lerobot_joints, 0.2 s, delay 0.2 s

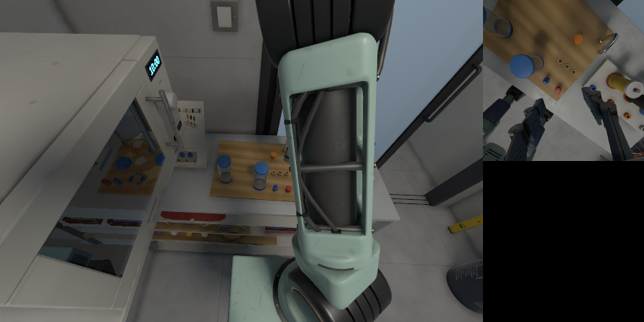R joints -35 28 -46 115 26 48 101, 459 -24 223, 0 -1 -100, 81 -59 1, 72. Torso joints 391. Base. Camera -5 139 759, 61 3 -79, 5 -100 0
{"j1.pos": -34.9, "j2.pos": 27.7, "j3.pos": -45.9, "j4.pos": 114.8, "j5.pos": 25.9, "j6.pos": 47.9, "j7.pos": 100.5, "grip.pos": 52, "t1.pos": 390.8, "forward.pos": 0.0, "left.pos": 0.0, "turn_left.pos": 0.0}

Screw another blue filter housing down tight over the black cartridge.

{"j1.pos": -41.9, "j2.pos": 27.4, "j3.pos": -38.2, "j4.pos": 117.5, "j5.pos": 23.9, "j6.pos": 43.1, "j7.pos": 94.2, "grip.pos": 52, "t1.pos": 390.7, "forward.pos": -0.2, "left.pos": 0.1, "turn_left.pos": 0.0}
